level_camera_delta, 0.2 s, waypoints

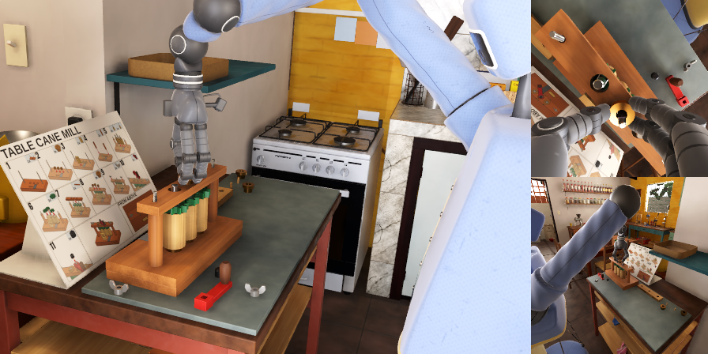R -144 364 1091, 1 100 -2, 46 -2 -89, 22, tips 0 -22 176, 15 22 177, -15 23 178. Base. Camera 573, 2 32 95, 100 -6 0

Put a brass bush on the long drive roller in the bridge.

R501503499500500500485t500523490i500483494m500480492 B500500500
